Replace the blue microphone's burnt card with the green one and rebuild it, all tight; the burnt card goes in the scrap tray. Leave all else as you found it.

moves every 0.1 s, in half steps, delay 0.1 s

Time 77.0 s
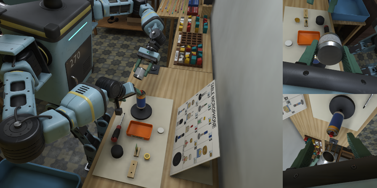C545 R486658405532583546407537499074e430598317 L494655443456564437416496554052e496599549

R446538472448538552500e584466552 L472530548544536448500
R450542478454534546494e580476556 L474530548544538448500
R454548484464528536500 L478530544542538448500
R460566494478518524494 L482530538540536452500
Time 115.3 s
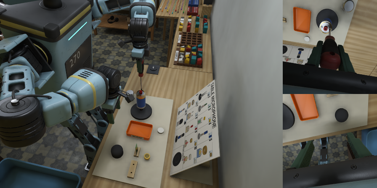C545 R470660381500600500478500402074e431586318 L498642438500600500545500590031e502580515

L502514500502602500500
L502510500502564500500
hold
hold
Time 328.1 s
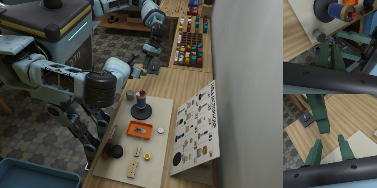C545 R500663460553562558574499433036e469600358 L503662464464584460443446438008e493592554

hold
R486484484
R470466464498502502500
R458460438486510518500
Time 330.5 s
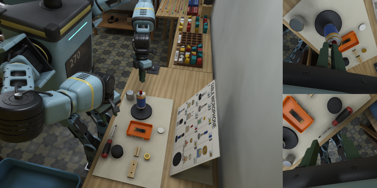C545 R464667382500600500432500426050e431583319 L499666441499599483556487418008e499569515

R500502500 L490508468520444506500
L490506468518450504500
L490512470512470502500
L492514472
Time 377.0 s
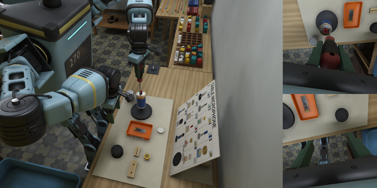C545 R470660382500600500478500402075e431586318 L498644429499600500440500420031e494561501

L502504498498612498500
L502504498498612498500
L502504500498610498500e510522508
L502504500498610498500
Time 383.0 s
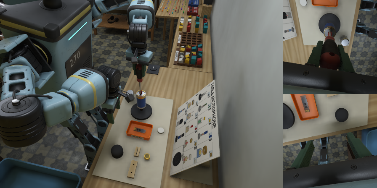C545 R470660382500600500478500402075e431587318 L497644429499600501414499550031e499571504

L504502502498612498500
L504502502498612498500e506520508
L504502502498612498500
L504500502498612498500
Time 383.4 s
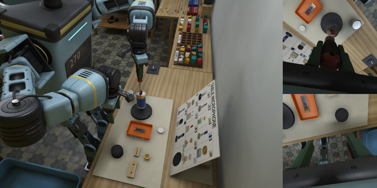C545 R470659382500600500478500402075e431586318 L497644429499600501490499599031e500576505

L506494502498610498500
L506488502498596498500e502506506
L504488500500518498500
L498496498500434500500
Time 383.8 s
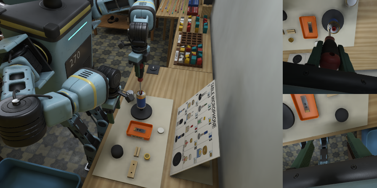C545 R470660382500600500478500402075e431586318 L497643430499600500556501583031e501579507

L498500498500396500500
L498500498500390500500e494478494
L500500496498390500500
L500500498498392502500
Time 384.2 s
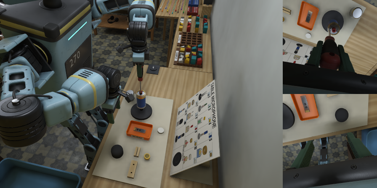C545 R470660382500600500478500402075e431586318 L497642429500600500495500600031e500575506

L500498498500392502500e490476494
L500500498500390502500
L500498498500390500500
L502502500500392500500e490476492
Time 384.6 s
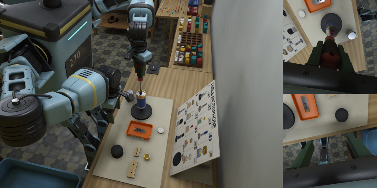C545 R470659382500600500478500402075e431586318 L497642429500600500422500563031e498570504

L502500498500392500500
L502500500498390500500
L502498500498390500500e486472490
L500498500500392502500
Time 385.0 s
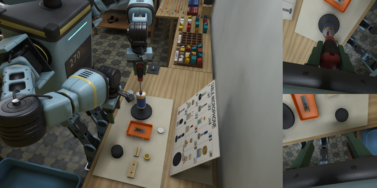C545 R470660382500600500478500402075e431586318 L498642428500600500401500485031e496565503

L500500500500392502500
L502500502500390500500e480468488
L502500502500390500500
L500500502500390500500
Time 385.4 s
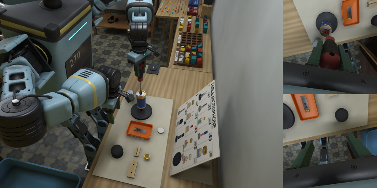C545 R470660382500600500478500402075e431586318 L498642429500600500445500417031e493559501

L498502502500392502500e476468482
L500498502500392502500
L498498502500390500500
L498500502500390500500
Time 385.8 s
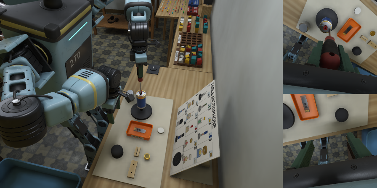C545 R470660382500600500478500402075e431587318 L498642429500600500535500406031e486550496

L498508502502392502500
L498514502502400502500
L500510502500438500500
L500506500500478500500
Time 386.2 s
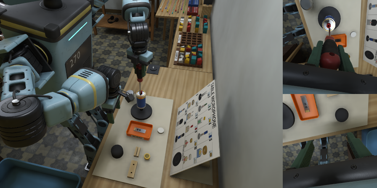C545 R470660382500600500478500402075e431587318 L498643430500600500590501456031e480545491

L500506500
hold
L500506500500510500500
L500506500500548500500
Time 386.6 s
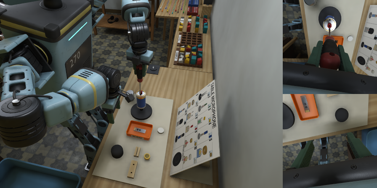C545 R470660382500600500478500402075e431587318 L498644430500600500592501460031e480545491

L500506500498588500500
L502506500498608500500
L502504498498612500500
L502504498500612500500
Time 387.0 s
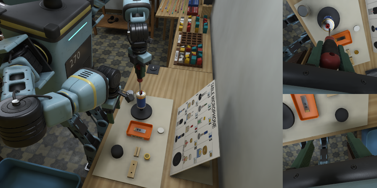C545 R470660382500600500478500402075e431587318 L498644429500600500558500419031e485549495

L502504498498612498500e526532518
L502504498498612498500
L502504498498612498500
L504504498498612500500
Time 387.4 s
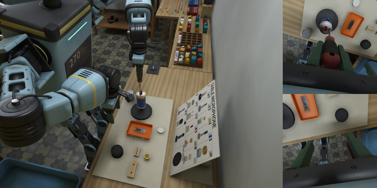C545 R470659382500600500478500402075e431586318 L498644429500600501479501402031e491556499

L504504498498612500500
L502504498498612498500e516526512
L500504498498612498500
L502502498498612498500
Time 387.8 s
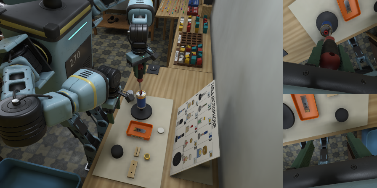C545 R470660382500600500478500402075e431587318 L497644429499600501409499459031e496564501

L502502500498612498500
L502502500498612498500e512524512
L502502500498612498500
L502502502498612498500
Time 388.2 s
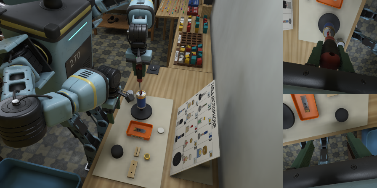C545 R470660382500600500478500402075e431587318 L497644429499600501405499531031e498569503

L504502502498612498500e508522512
L504502502498612498500
L504502502498612498500
L504502502498612498500
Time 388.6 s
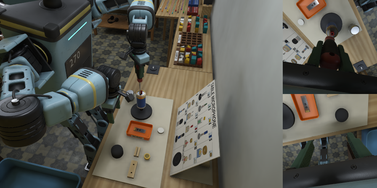C545 R470659382500600500478500402075e431586318 L497644429499600501460499592031e500574505

L504500502500610498500e506516506
L504494500500610498500
L504488500500596498500
L502488500498518498500
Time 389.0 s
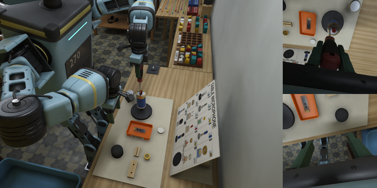C545 R470660382500600500478500402075e431587318 L497644429499600500541500591031e501578506

L500496500500434500500e496482500
L500500498500396500500
L498500498500390500500
L498498498498392500500e492478496
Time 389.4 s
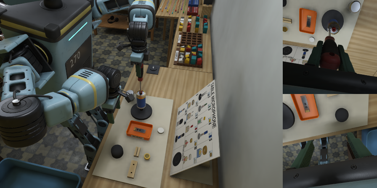C545 R470660382500600500478500402075e431587318 L497643429500600500515500599031e501576506

L500500498498392502500
L500500498498390502500
L502500498500390502500e490476492
L502498498500390500500
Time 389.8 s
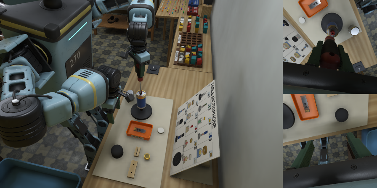C545 R470660382500600500478500402075e431587318 L497643429500600500437500578031e499572505

L502498498500392500500
L500502498500392502500e488476492
L502500500500390502500
L502498500500390500500
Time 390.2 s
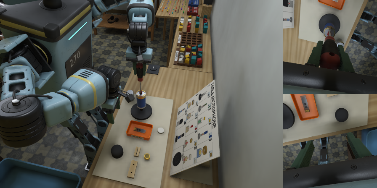C545 R470660382500600500478500402075e431586318 L497643429499600500400499506031e497566503

L500502500500392500500e484470488
L500500500500392500500
L500498502500392500500
L500498502500392500500
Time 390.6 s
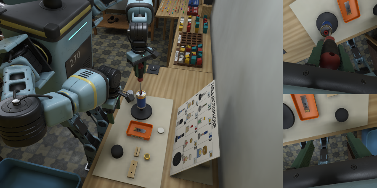C545 R470660382500600500478500402075e431587318 L498643429500600500436500423031e492558500

L500500502500390500500
L500500502500390500500e476468484
L500500502500392502500
L498500502500392502500e468464478
